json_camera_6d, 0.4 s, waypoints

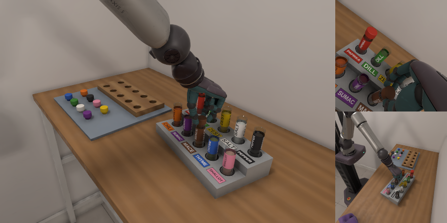R 89 17 634, -2 88 48, 83 -25 49, 21, tips 12 27 124, 26 62 126, 5 64 124, -10 43 56, -22 42 51. Base. Camera 435, 2 -88 -48
{"arm": {"position": [0.089, 0.017, 0.634], "rotation": [-0.554, -0.408, 0.726, 0.833, -0.254, 0.492], "gripper": 0.021, "thumb": [0.012, 0.027, 0.124], "index": [0.026, 0.062, 0.126], "middle": [0.005, 0.064, 0.124], "ring": [-0.010, 0.043, 0.056], "little": [-0.022, 0.042, 0.051]}, "base": [0.000, 0.000, 0.000]}

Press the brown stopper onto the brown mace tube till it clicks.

{"arm": {"position": [0.089, 0.017, 0.634], "rotation": [-0.553, -0.407, 0.726, 0.833, -0.253, 0.493], "gripper": 0.047, "thumb": [0.015, 0.016, 0.124], "index": [0.024, 0.078, 0.125], "middle": [0.005, 0.078, 0.125], "ring": [-0.010, 0.041, 0.061], "little": [-0.021, 0.040, 0.055]}, "base": [0.000, 0.000, 0.000]}
